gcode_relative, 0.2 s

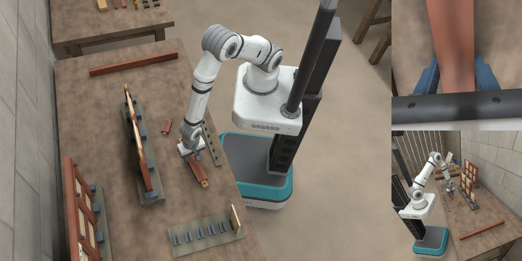R 323 365 14, 0 0 -100, 83 56 0, 44. Base. Camera 177 1111 1334, 9 -56 -82, -99 -16 0

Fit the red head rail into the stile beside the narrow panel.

G91 G1 X0.1 Y0.2 Z6.7 A0.0 B0.0 C0.0 S34.3
